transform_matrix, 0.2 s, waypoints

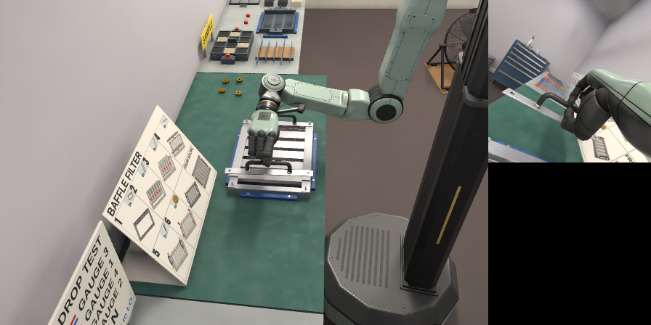R 428 295 145, -5 61 -79, -4 79 62, 0, tips 23 41 128, 26 66 131, 8 54 75, -13 51 68. Base. Camera 206 1151 976, 23 -70 -67, -96 -26 -6
matrix: -0.998 -0.044 -0.045 0.428 -0.063 0.787 0.614 0.295 0.008 0.616 -0.788 0.145; gripper: 0.000; thumb: 0.023 0.041 0.128; index: 0.026 0.066 0.131; middle: 0.008 0.054 0.075; ring: -0.013 0.051 0.068
base: 0.000 0.000 0.000

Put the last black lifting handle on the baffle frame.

matrix: -0.998 -0.044 -0.045 0.428 -0.063 0.787 0.614 0.295 0.009 0.616 -0.788 0.146; thumb: 0.024 0.050 0.125; index: 0.026 0.059 0.127
base: 0.000 0.000 0.003
